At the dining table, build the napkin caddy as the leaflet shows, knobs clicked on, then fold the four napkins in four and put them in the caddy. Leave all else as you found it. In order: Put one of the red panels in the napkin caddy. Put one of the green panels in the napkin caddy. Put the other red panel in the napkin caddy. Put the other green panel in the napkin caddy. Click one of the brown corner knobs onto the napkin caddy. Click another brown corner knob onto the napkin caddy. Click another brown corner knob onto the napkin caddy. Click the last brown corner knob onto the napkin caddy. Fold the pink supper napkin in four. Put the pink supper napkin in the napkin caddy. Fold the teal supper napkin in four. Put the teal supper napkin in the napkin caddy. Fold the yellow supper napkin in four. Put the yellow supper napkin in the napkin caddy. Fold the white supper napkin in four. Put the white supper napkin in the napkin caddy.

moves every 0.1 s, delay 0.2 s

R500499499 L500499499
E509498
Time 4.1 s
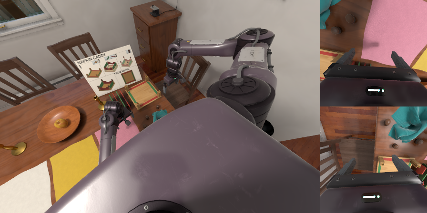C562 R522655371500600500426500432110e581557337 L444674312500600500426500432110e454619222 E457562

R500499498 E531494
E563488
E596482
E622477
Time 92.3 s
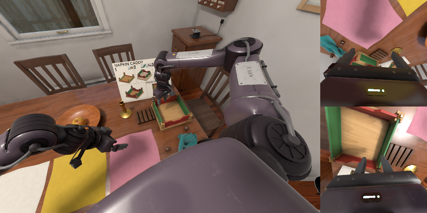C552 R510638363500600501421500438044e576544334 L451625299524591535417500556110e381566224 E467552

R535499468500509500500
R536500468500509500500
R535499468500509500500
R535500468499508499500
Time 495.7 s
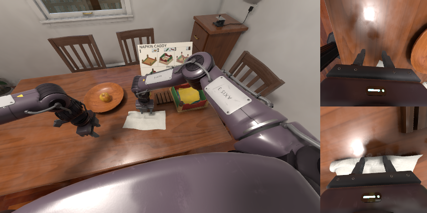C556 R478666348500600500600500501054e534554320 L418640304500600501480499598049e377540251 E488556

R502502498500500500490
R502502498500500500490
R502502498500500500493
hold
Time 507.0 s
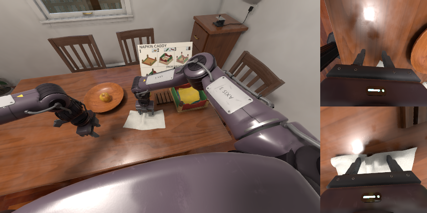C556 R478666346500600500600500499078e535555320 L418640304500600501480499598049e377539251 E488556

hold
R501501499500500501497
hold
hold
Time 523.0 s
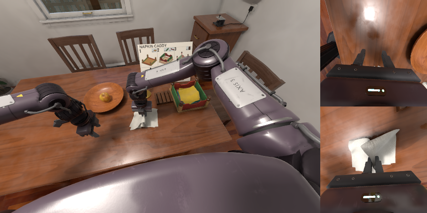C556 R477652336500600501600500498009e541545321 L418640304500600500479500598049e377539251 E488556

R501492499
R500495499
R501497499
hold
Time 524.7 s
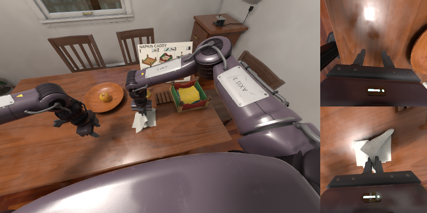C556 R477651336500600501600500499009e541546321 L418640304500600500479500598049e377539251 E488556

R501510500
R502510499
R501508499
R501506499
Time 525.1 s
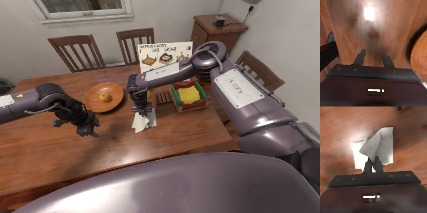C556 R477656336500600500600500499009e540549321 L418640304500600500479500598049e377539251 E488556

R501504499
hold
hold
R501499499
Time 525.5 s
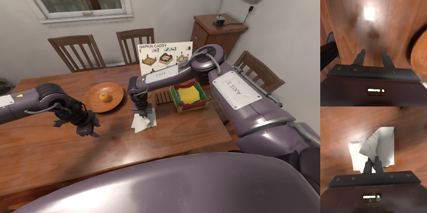C556 R477658336500600501600500499009e539550321 L418640304500600500479500598049e377539251 E488556

hold
R501499499499500500521
hold
hold
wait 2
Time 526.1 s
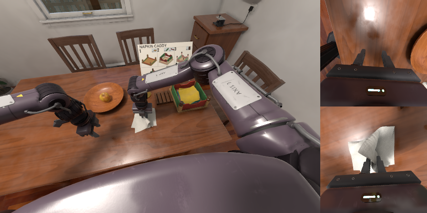C556 R477658336500600500600500499030e539550321 L418640304500600500479500598049e377539251 E488556

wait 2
R501497499 L502499500
R501494499500501501503 L504500502500501501506
R501486499500504501500 L510501507500504501500
R502480500500507500506 L517502513500506500512
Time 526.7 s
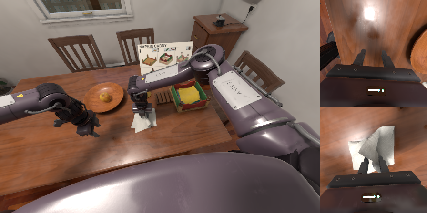C556 R477657336500600500600500499030e540549321 L418640304500600500480500598049e377539252 E488556

R505480500500508500500 L520503515500506500500
R507484500500509500506 L519504514499506500508
R508491500500512500500 L517503512500505500500
R507495501500515500506 L515502510500504500503
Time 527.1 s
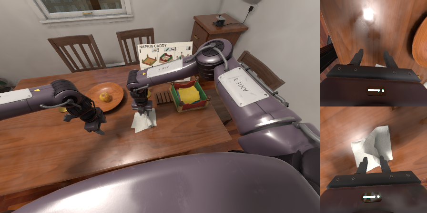C556 R478649336500600500599500487041e543546322 L426642311500600499489500599063e382539262 E488556

R507498500500517500500 L513503510500504500500
R508499500500517500506e505502500 L514504510500505500503e511500517
R510499500499516500500 L515504510501505500500e514499518
R511499501500516500506 L515503510501504500504
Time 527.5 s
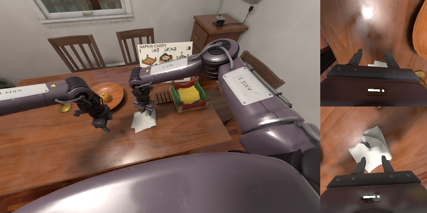C556 R481648336500600500593500463053e547547322 L432643315500600499496501600069e387539269 E488556

R510500501500517500500 L515503510500504500500
R510500501500517500506 L515503510500504500503
R510500501500516500500 L515504510500504500500
R510500501500516500506 L515504510500504500503
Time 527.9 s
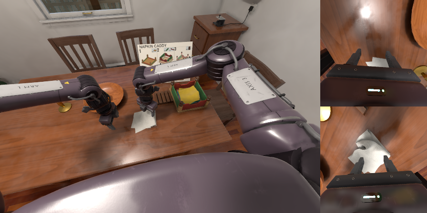C556 R485648337500600500580500440065e551548323 L438645320500600500503500600076e392540275 E488556

R510501501500516500500 L515503510500505500500
R509501500500517500506 L514503510501505500503
R508501500500517500500 L514504510501504500500
R507502500500516500504 L514505509500504500500
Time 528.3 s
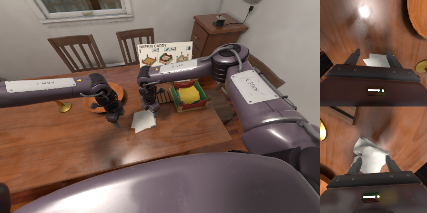C556 R489649338499600500562500422077e556550323 L444647325500600500510500600082e397541281 E488556

R507505500500516500500 L514506508500503500500
R506507500500516500503 L514507508500502500500
R505509500500516500500e499505500 L514509508
R503511500500516500500e497508500 L514511507
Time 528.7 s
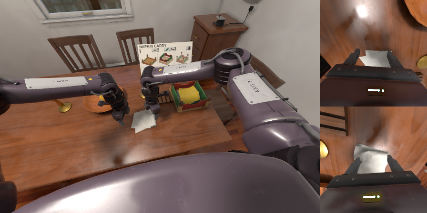C556 R492651338499600500541500409084e558553323 L450650329500600500514500599082e403543286 E488556

R501513499500516500500e498512499 L512512506
R501513499500515500503 L511511504
R500509499500510500500 L508507503
R500505499500506500500 L505505501
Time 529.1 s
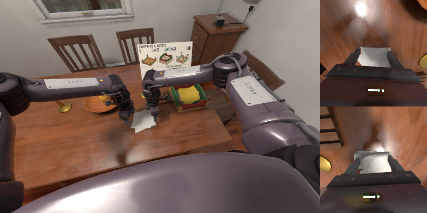C556 R492657338499600499518500402087e558557322 L455656332500600499515501599082e409547290 E488556

R500502499 L502501501
hold
R501499499500500500500 L501499499
hold
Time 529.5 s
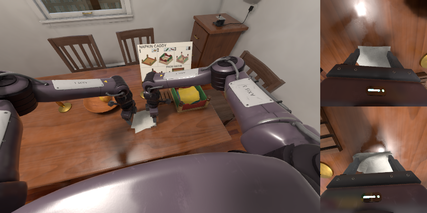C556 R492658338500600499512499401087e558559322 L457657333500600500515500599082e410548291 E488556

hold
R500499499 L500499499
R499499499 L499499499
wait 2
R500500499
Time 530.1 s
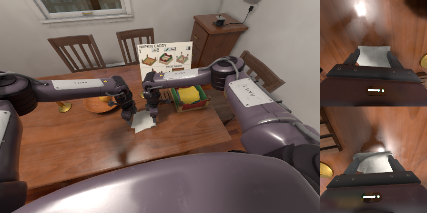C556 R492658338500600499512499401087e558559322 L457657333500600500515500599082e410548290 E488556

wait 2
R502500499 L500501499
R504500499501499500500 L500504499500498500500
R506502500501497500500 L501508499500496500500
R507504501500496500500 L502510499501495500500
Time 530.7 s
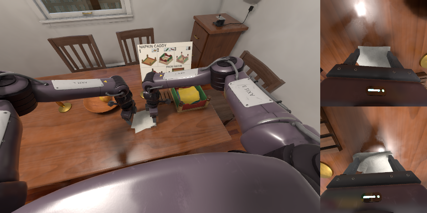C556 R492659338500600499512499401087e558559322 L457658333500600500514500599082e410549291 E488556

R506505500 L502509499
R503506500500499500500 L501507500500499500500
R502507499 L500506499500499500500
R501507499 L500505499
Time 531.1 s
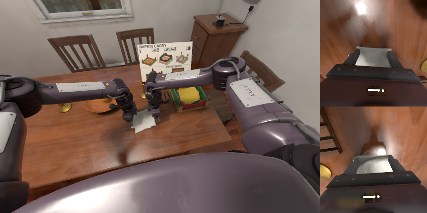C556 R495661339500600500516500401087e559560322 L457662333500600500509500600082e411552291 E488556

R500506499 L500504499
R500505499 L501504499e505502503
R501504499 L500503499e505501503
R501502499
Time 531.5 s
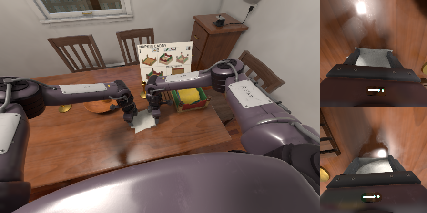C556 R495664339500600500517500401087e559562322 L457664333500600500508500600082e412553291 E488556

R500501500501500500500
hold
R500499499 L500500499
hold
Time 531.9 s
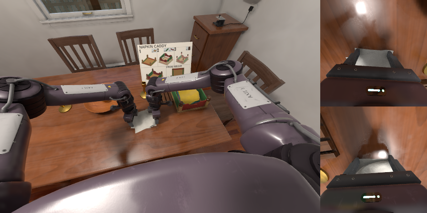C556 R495665339500600500517500401087e558562322 L457665333500600500508500600082e412553291 E488556

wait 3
R501500499 L501500499
L501501499
hold
R500500499 L500500499
L500500499
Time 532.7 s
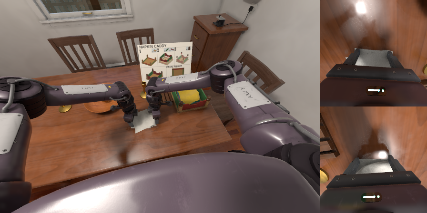C556 R495665339500600500517500401087e559562322 L457666333500600500508500600082e412554291 E488556

hold
R500500499 L500500499
L499500499
R501500499 L498501498
L495501498500499500500
L491500498500497500500
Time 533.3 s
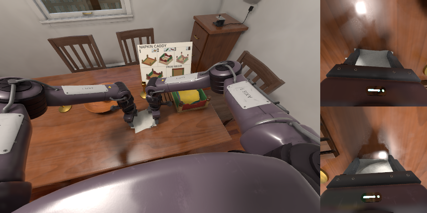C556 R495666339500600500517500401087e558562322 L457666333500600501508499600083e412554291 E488556

R500500499 L489500498499496500500
L488501497499497500500
R500500499 L488501497500497501500
L487501497500496501500
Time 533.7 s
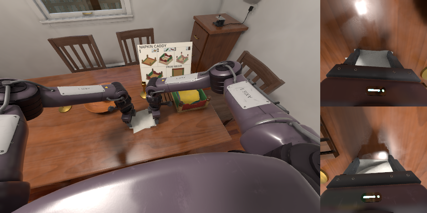C556 R495666339500600500517500401087e558562322 L453666333500600500504500600082e409554290 E488556

L487501497499496500500
R500500499 L487501497499497500500
L488501497500497500500
L487501497500497501500
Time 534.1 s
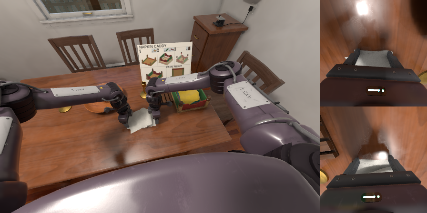C556 R495666339500600501517501401087e558563322 L447666333500600500499500600082e405554288 E488556

L487501497499497501500
L487501497499496500500
L487501497499496500500
L487501497499497500500
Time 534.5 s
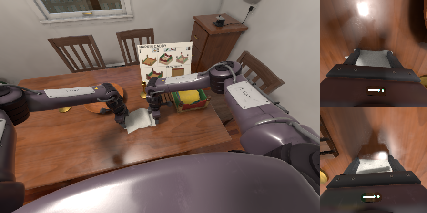C556 R495666339500600501517501401087e558563322 L442666332500600500494500600082e402554285 E488556

L487501497500497501500
L488501497500497501500
L490501498499497500500
L493501498499498500500
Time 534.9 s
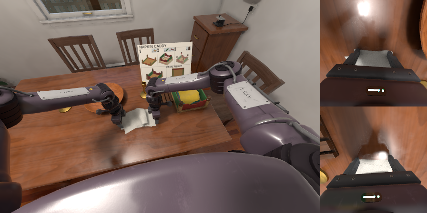C556 R495666339500600501517501401087e558563322 L437666331500600501489499599082e399554283 E488556

L496501498
hold
hold
hold
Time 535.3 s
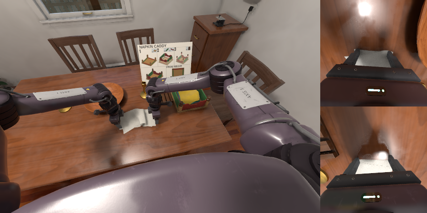C556 R495666339500600501517501401087e558563322 L435666331500600500487500599082e398554282 E488556

hold
L498501498
L497501498
L495501498
L493501497
L492501497
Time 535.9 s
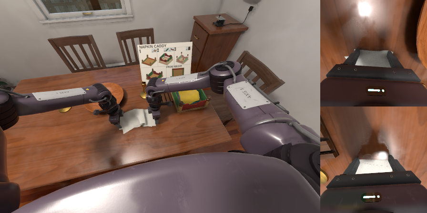C556 R495666339500600501517501401087e558563322 L435666331500600501488500599082e398553282 E488556

L492501497
L492501497
R501501499 L492501497
L493501497
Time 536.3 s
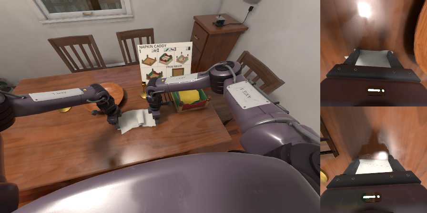C556 R495666339500600501517501401087e558563322 L432666331500600501487500599082e396553281 E488556

R501500499 L495501497
hold
hold
hold
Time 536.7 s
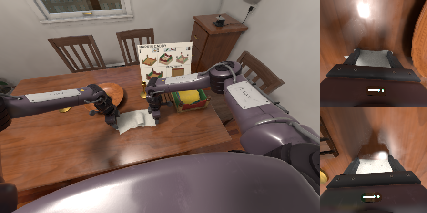C556 R495666339500600501517501401087e558563322 L429666330501600501488500599082e395553280 E488556

R501498499
R500497499
R500495499
R499492499500501500497
R496492498500504500497
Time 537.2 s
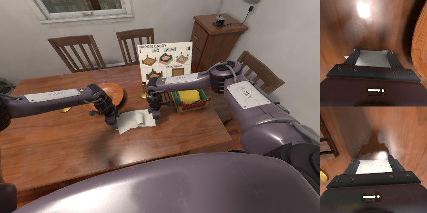C556 R495665339500600500517500401087e559562322 L429666330500600501488500599082e395553280 E488556

R492494497500508500495
R489496495500510500500
R488498494500511500500
R489501495499510500500
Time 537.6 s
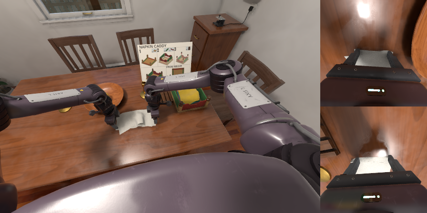C556 R492663338500600500508500400082e557562322 L429666330500600501487500599082e395553280 E488556

R492503496499509500500
R496505497500505500500
R499506499501502500497
R500504499500500500497
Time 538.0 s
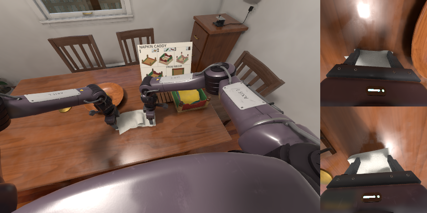C556 R488664336500600499494499400082e553565321 L429666330500600501488500599082e395553280 E488556

R501502499500500500500
hold
hold
hold
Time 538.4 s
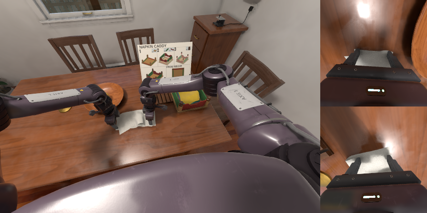C556 R488665336500600500493500400079e553565321 L429666330500600501487500599082e395553280 E488556

hold
hold
R500500499
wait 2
R501500500
hold
R501500499
hold
R500500499
R501500499500499500500
R502500500500498500500
R504500501500496500500
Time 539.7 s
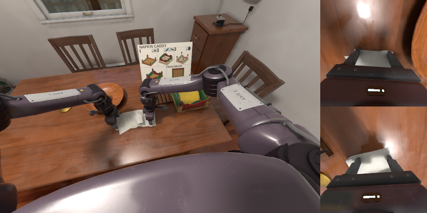C556 R488666336500600500493500400079e553566321 L429666330500600501487500599082e395553280 E488556

R505500502500494500500
R506500503500492500500
R507500503500492500500
R507500502500493500500
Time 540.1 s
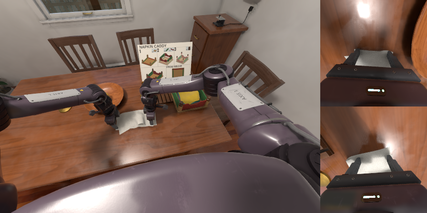C556 R489666337500600500501500400079e554565321 L429666330500600501487500599082e395553280 E488556

R505500501500495500500
R503501500500497500500
hold
hold
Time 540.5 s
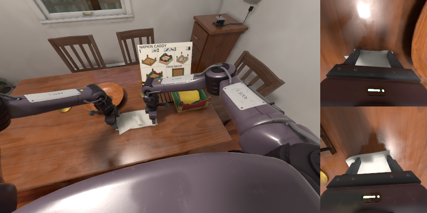C556 R491666338500600500510500401079e555564322 L429666330500600501487500599082e395553280 E488556

hold
L500499499
L500498498
L500495498
L502491498500499500497
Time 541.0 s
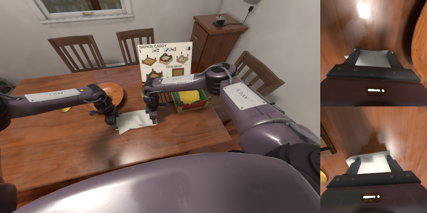C556 R491666338500600500511500401079e555564322 L429666330500600500487500599082e395553280 E488556

L505492494500495500500
L508495489500491501493
L510497487499489501500
L510498487499489500488
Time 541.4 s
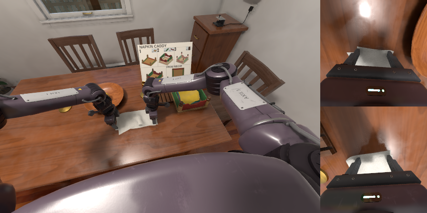C556 R491666338500600500511500401079e555564322 L431663327500600500480500598082e394552278 E488556

L509500487500490500500
L509502488500491500500
L506504492500494500500
L503506496
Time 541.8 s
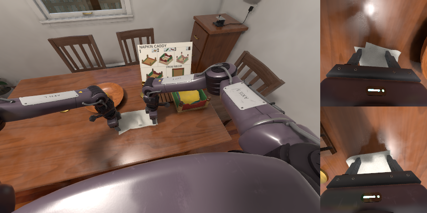C556 R491666338500600500511500401079e555564322 L435663322500600499465500594070e392554277 E488556

L501505499500499500500
hold
L501500499
L501500499
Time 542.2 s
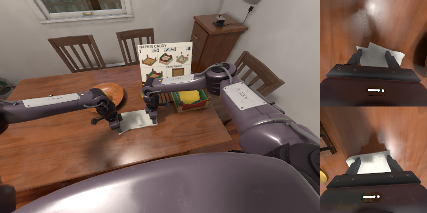C556 R491666338500600500511500401079e555564322 L435666321500600499463501593070e393555277 E488556

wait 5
L501499500
hold
hold
L501500499
hold
hold
R501500499 L501500499
hold
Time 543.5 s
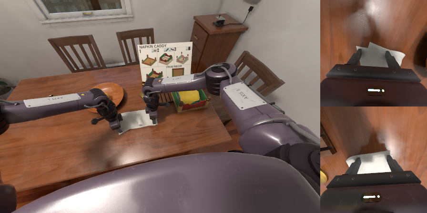C556 R491666338500600500511500401079e555564322 L435666321500600499463500593070e393555277 E488556

L501500499
hold
L501501499
R501501499
L501500499
hold
L500500501500501500500
R502500500 L499501502500503500500
R503500500500499500500 L498500504500504500500
R503501500 L497500505499505500500
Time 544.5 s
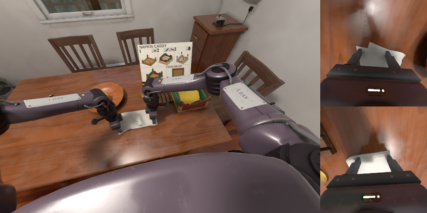C556 R491666338500600500511500401079e555564322 L435666322500600500464500593070e393555277 E488556

R503500500 L496500506499505500500
R504500500500499500500 L496500506500505500500
R504501501 L497500505500506500500
R504500501 L496500506500506500500
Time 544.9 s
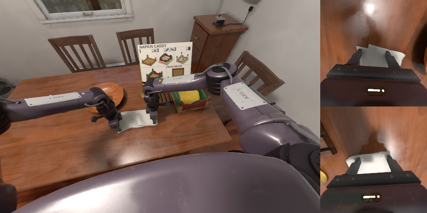C556 R492666339500600500512500401079e556564322 L434666324500600499471501596070e394555278 E488556

R504500501500499500500 L496500507500505500500
R503501500 L496500506500505500500
R503501500501499500500 L496500505500505500500
R503500500 L497500504500504501500
